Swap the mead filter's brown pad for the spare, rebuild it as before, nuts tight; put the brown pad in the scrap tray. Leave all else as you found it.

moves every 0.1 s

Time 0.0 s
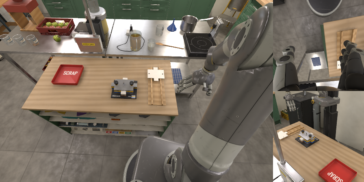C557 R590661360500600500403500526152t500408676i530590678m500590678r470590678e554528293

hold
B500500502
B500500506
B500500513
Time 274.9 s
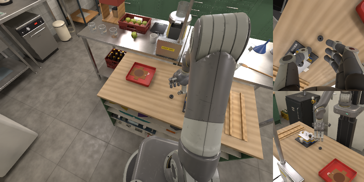C557 R571681377501600500460500592045t500465676i530532678m500533678r470532678e543541314

R494514502500447500500
R496517502500447500500
R497519501500446500500
R498522501500446500500
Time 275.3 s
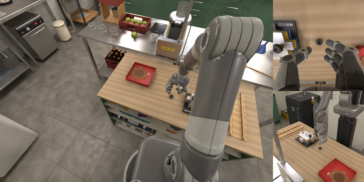C557 R569689378501600500405500531045t500465676i530532678m500533678r470532678e552543316

R498524500500446500500e520513511
R499525500500448501500e520514511
R500524500500453501500e521514510
R501518500500465500500e517511506
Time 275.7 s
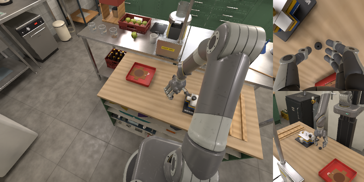C557 R569700378500600500409500458045t500465676i530532678m500533678r470532678e562550321

R500511500501478500500e510507503
R499505499501489500500e505503501
R500501499500497500500
hold
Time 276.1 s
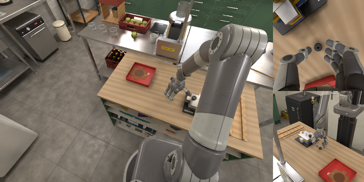C557 R569702378500600500417500444045t500465676i530532678m500533678r470532678e565551322

hold
hold
R500504501
R500509502
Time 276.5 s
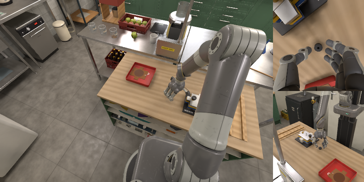C557 R569703378500600500417500445045t500465676i530532678m500533678r470532678e565552322

R500512503
R500513502
R500511500500500499500
R500509500
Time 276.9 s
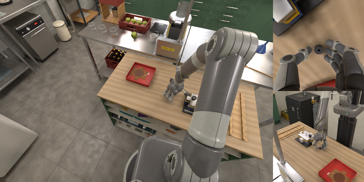C557 R569708379500600500417500445045t500465676i530532678m500533678r470532678e565556325

R500505500
hold
hold
hold
Rt500505500i500496500m500495500r500496500
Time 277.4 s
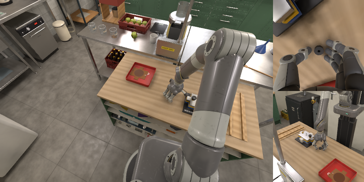C557 R569709379500600500417500445044t500465676i530532678m500533678r470532678e565556326

Rt500508500i500494500m500493500r500494500
Rt500508498i500496499m500496499r500496499
Rt500518495i500490498m500491498r500491498
Rt500527489i500485496m500485496r500485496
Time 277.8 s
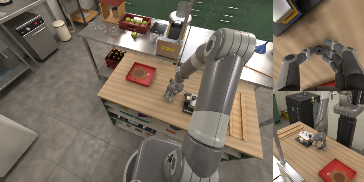C557 R569709379500600500417500445028t500476674i530524677m500527678r470524677e565556326

Rt500497501i500497501m500501501r500497501
Rt500497501i500503501m500497499r500503501
Rt500506499i500500501m500489497r500501501
Rt500521492i500492497m500485495r500493497
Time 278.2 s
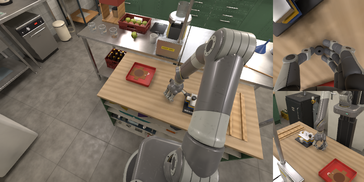C557 R569709379500600500417500445027t500477674i530520677m500528678r470521677e565556326

Rt500526489i500488496m500484495r500488496
Rt500522490m500483495r500492497
Rt500517493m500478494r500495499
Rt500511496i500500501m500479495r500500501
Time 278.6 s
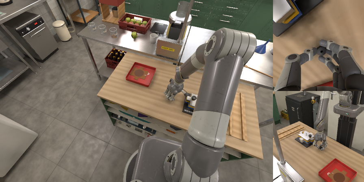C557 R569709379500600500417500445025t500485672i530510674m500533679r470511674e565556326

Rt500507499i500502502m500481496r500502502
Rt500504499i500504502m500483496r500504502
R500500500t500501500i500505502m500485497r500505502
R500497500t500499501i500506502m500488498r500506502
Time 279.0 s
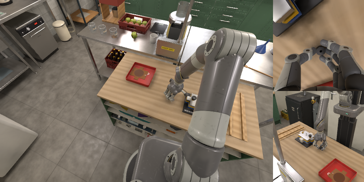C557 R569709379500600500417500445027t500482674i530514676m500532679r470515676e565556326

R500492500t500499501i500506502m500489498r500506502
R500483500t500499500m500491498
R500475500i500503500m500493498r500503500
R500469500i500502500r500502500
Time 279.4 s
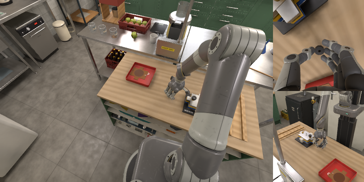C557 R569700379501600501417501445028t500476676i530519677m500528679r470520677e564552322

R500466500i500502500
R501464499t500505499i500499500r500499500
R503464499t500509497i500498499m500492498r500498499
R507466497t500513496i500495499m500490498r500496499
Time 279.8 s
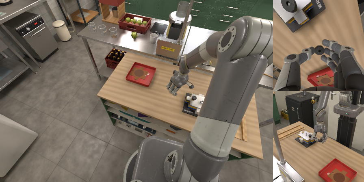C557 R570684378501600501417501445027t500478675i530519677m500528679r470520677e563543313

R513468495499499501500t500511496i500497499
R523473491499498501500t500509497m500489497e504487481
R533480487500498500500t500505498m500490497r500500501
R541489483500498500500t500503500i500502501m500491498r500502501
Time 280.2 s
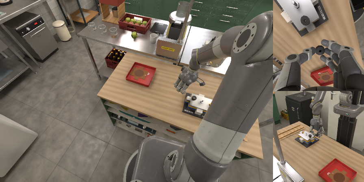C557 R582673374500600501418501443027t500479675i530517676m500530679r470518677e565537304

R547495480499498500500t500501500i500503501r500503501
R550499479499497500500t500501500m500492498
R550500480500497500500t500501499i500502501m500493498r500502500
R549500479500497500500m500494498r500502500
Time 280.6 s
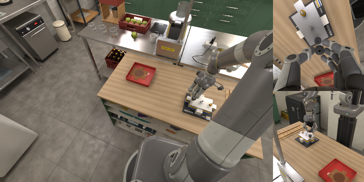C557 R604673365500600500421500439028t500477676i530519678m500528679r470520677e574536299

R548500479t500501499i500502500
R548501480500498499500t500503499i500501500e529505485
R547502481500497499500t500506499i500499500m500494499r500499500e536508480
R541503482500498500500t500509497i500497499m500492498r500497499e534509480
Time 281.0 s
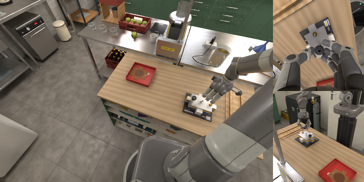C557 R625673356500600500423500436028t500477676i530520678m500528679r470521677e587538292

R532504486500498500500t500511496i500496499m500491498r500496499e527509484
R519504492t500509497e518507490
R509504497t500506498i500499500m500491498r500499500e511505495
R503503499t500504499i500501501m500491498r500501501
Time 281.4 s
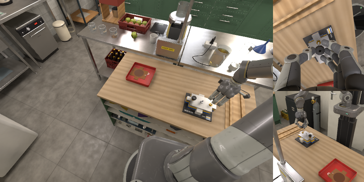C557 R633675352500600500424500435027t500479675i530517677m500529679r470518677e596542287

Rt500502500i500502501m500492498r500502501
Rt500501500i500502501m500493498r500502501
Ri500502500r500502500
Rt500501499i500502500m500494498
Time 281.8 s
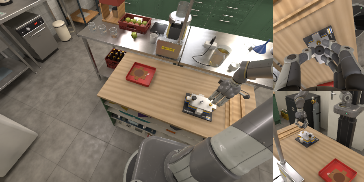C557 R633675352500600500424500435028t500477676i530519678m500528679r470520678e597542287

hold
Rm500495499r500501500
Rt500505499m500494499
R500501500t500508498i500498500m500493499r500498500
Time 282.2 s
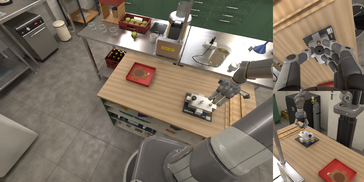C557 R633675352500600500424500435028t500476676i530520678m500528679r470521678e597542287

R501505501t500511497i500496499m500491498r500496499
R501510501t500509497i500497499r500497499e509507501
R502517501t500506498m500491498r500499500e515511500
R502521501t500503499i500501500m500492498r500501500
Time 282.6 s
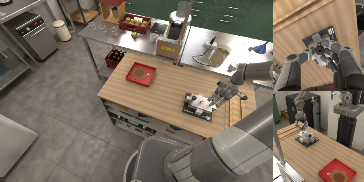C557 R633681353500600500424500435027t500479675i530517677m500529680r470518677e600545287

R501517501t500502500i500502501r500502501
R499511501t500501500m500493498
R499508500
R500507499i500502500r500501500
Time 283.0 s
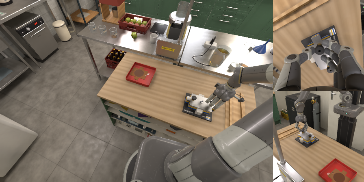C557 R633687353500600500424500435028t500477676i530519678m500528679r470520678e603548290

R501507500t500502499r500501500
R500506500m500495499
R500503500t500501499r500501500
hold
Rt500502499
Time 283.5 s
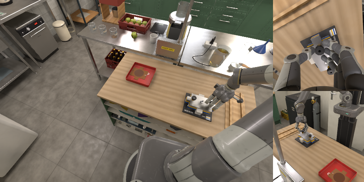C557 R633688353500600500424500435028t500477676i530520678m500528679r470521678e604549290

Rt500504499i500499500m500493499r500499500
Rt500507498i500497499m500492498r500498499
R500501500500502500500t500508498m500491498r500497499
R500501500500504500500t500507498m500492498
R500501500500508500500t500505498r500499500
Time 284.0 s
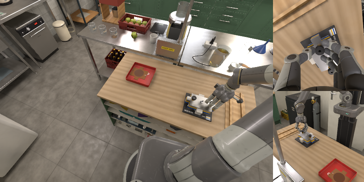C557 R633688353500600500421500439027t500478675i530518677m500528679r470519677e603549290

R500501500500513500500t500504499i500501501m500493499r500501501
R500501499500521500500t500503499
R500501499500530500500m500494499
R500501499500542500500t500502499i500501500r500501500
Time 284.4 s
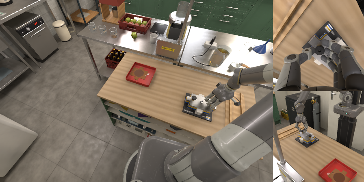C557 R633688353500600500406500465028t500478676i530519678m500528679r470520678e601548292

R500501499500551500500r500501500
R499501499500555500500t500502500i500501500
R499501499500556499500
R499501499500555499500t500504499
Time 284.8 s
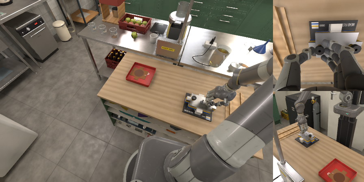C557 R633688352500600500415500553028t500477676i530520678m500528679r470521678e595547297

R499501499500555500500
R499501500500555500500
R498501500500555500500t500503499
R498501501500556500500
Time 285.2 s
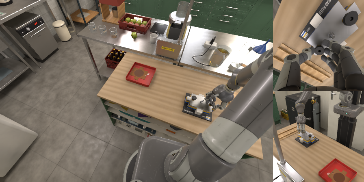C557 R633689352500600500473500596028t500477676i530520678m500528679r470521678e589546303

R499501502500556500500m500495499
R499501502500555500500
R499501502500555500500t500505499
R499501502500556500500t500506498i500499500m500495499r500499500
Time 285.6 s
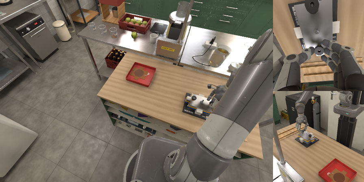C557 R632689352500600500554500584028t500476676i530520678m500527679r470521678e582546309

R500500502500556500500e479506518
R500500502500555500500
R500500502500555499500
R501501502500556500500
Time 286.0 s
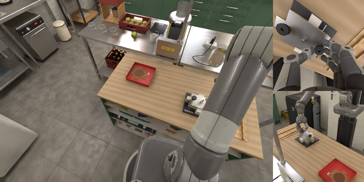C557 R632688352500600500600500503028t500476676i530519678m500527679r470520678e573549316

R501500502500555500500t500505499
R502500502500554500500i500501500m500496499r500501500
R502500501500555500500t500504499
R502500501500555500500
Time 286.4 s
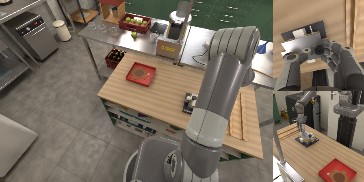C557 R632688353500600500568500427028t500476676i530520678m500527679r470521678e565553323

R502501501500555499500t500503499
R501500500500554499500
R501500500500554500500t500504499
R501501500500555500500
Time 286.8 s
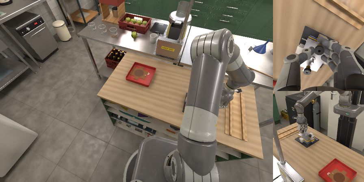C557 R632688353500600500491500400028t500476676i530520678m500528679r470521678e556560331

R501500500500555500500m500495499
R501500499500554500500
R501500499500554500500
R500500499500554500500
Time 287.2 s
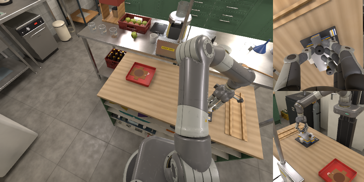C557 R633688353500600500419500441028t500477676i530520678m500528679r470521678e549570337

R499500499500555500500t500503499m500495499
R499500500500555500500
R499500500500551500500t500503499
R499500500500537500500t500503499m500496499r500501500e488526510
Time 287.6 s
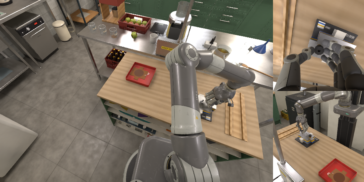C557 R633688352500600500401500516028t500476676i530520678m500527679r470521678e542581343

R499500501500523500500e489528509
R500501500500517500500t500504499e487538510
R500500500501511500500t500505498m500496499r500499500e488540509
R499500501t500507498i500499500
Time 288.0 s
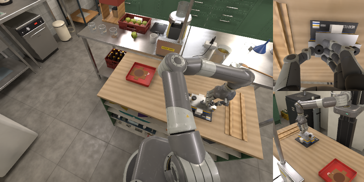C557 R633689352500600500407500538029t500475676i530520678m500527679r470521678e537597347

hold
R500500501500500500500m500496499
hold
Rt500505498
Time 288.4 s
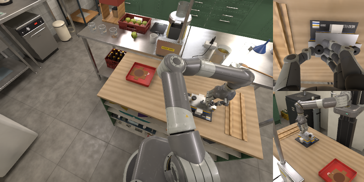C557 R633689352500600500407500538028t500476676i530519678m500527679r470520678e536598347

Rt500503499m500498499e500501500
Rt500501500m500499500e499506501
R499500501500498500500t500499500i500502500m500502500r500502500e499508501
R499500501500497500500t500497500i500503500m500503500r500503500e498507501
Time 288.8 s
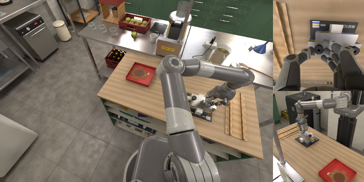C557 R633688353500600500407500536031t500474677i530520678m500528679r470521678e536600347

R500500500500492500500t500496500i500505500m500505500r500505500e501505501
R500500499500486500500t500492499i500510500m500507499r500509500
R500500499500479500500i500509500m500503499r500508500
R501498500500471500500m500500499
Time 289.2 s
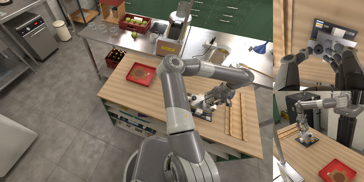C557 R633689353500600500401500511043t500467676i530529678m500533678r470530678e536599347

R501497500499462500500t500498500i500503500e508470494
R500497500499453500500
R500497500500448500500m500499500r500501500
R500499500500446500500i500501500
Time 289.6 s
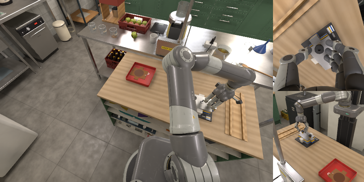C557 R633687353500600500413500450044t500466676i530531678m500532678r470531678e540586344

R499500500500446500500
R499499500500447500500
R500499500500447500500
R500500500500446500500e513478489
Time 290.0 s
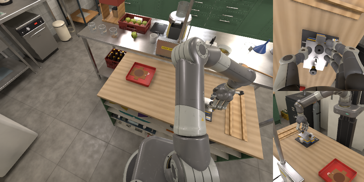C557 R633687353500600500479500402043t500466676i530532678m500532678r470532678e546573339

R500500500500446500500
R499500500500447500500
R499499499500447500500
R500499499500446500500
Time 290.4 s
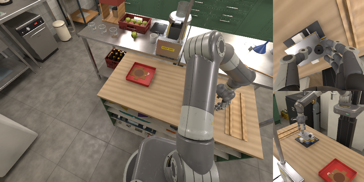C557 R632687353500600500559500419043t500466676i530532678m500532678r470532678e553563333

R500500500500446500500
R500500500500447500500
R499500499500447500500
R500500499500446500500e517486485
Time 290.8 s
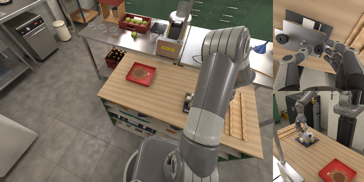C557 R632687353500600500600500500043t500466676i530532678m500532678r470532678e561555326

R500500499500446500500
R500500499500447500500
R500499499500447500500
R501499500500446500500
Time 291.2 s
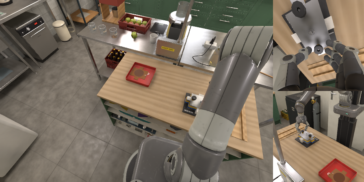C557 R632687352500600500567500574043t500466676i530532678m500532678r470532678e569550319

R501500500500446500500
R500500500500447500500
R500500500500447500500e515496488
R500500499499446500500
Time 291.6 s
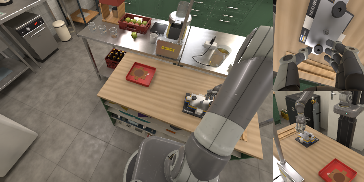C557 R632687353500600501500499600043t500466676i530532678m500532678r470532678e577547312

R501500500499446500500
R501500500500447501500
R500500500500447501500
R500500500500446500500
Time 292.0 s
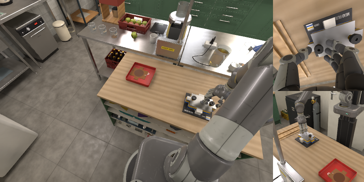C557 R633687353500600500419500559043t500466676i530532678m500532678r470532678e585546306

R500500501500446500500
R500500500500447500500e513500489
R500501500500447500500
R499502500500446501500
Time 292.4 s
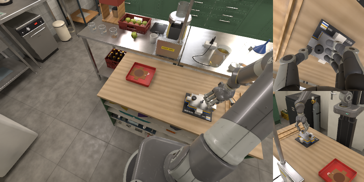C557 R633688353500600500402500479043t500466676i530532678m500532678r470532678e591546300

R500502500500452501500
R500503500500463500500e517504486
R500502501500476500500
R500501500501490500500
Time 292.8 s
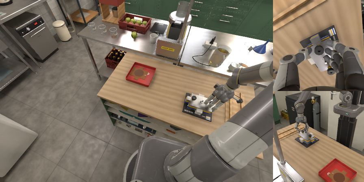C557 R633689353500600500424500435043t500466676i530532678m500532678r470532678e598547295

R499500500501498500500
R500500500500500500500
hold
hold
